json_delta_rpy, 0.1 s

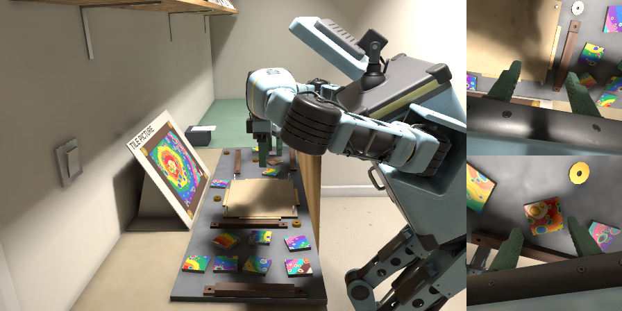R 408 -315 68, 0 0 -100, 52 -85 0, 63. L 438 122 194, 0 0 -100, 5 100 0, 63. Base. Camera 410 1130 558, 11 -94 -33, -99 -9 -5

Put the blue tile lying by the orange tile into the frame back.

{"right": {"position": {"x": 0.5, "y": -0.3, "z": -1.3}}, "left": {"position": {"x": 1.1, "y": 18.0, "z": -11.9}, "rotation": {"roll": -0.1, "pitch": -0.1, "yaw": -0.8}}}
